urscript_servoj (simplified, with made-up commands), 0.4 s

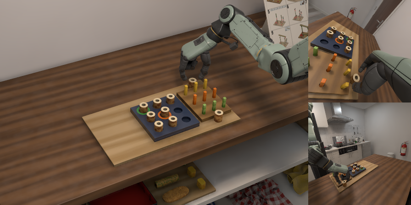R joints 7 31 62 36 -84 -76, 689 54 65, 0 0 -100, 37 93 0, 24, tips 19 26 149, 20 87 150, 8 52 89, -13 48 80. Torso joints 744. Camera -551 975 1174, 66 -41 -63, -50 -87 3
servoj([0.1161, 0.5435, 1.0896, 0.6272, -1.4646, -1.3254])
rq_move(201)
set_thumb([0.019, 0.026, 0.149])
set_index([0.020, 0.087, 0.150])
set_middle([0.008, 0.052, 0.089])
set_ring([-0.013, 0.048, 0.080])
set_torso([0.744])

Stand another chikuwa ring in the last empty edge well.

servoj([0.1149, 0.5457, 1.0345, 0.6311, -1.4205, -1.3559])
rq_move(230)
set_thumb([0.019, 0.035, 0.149])
set_index([0.021, 0.077, 0.150])
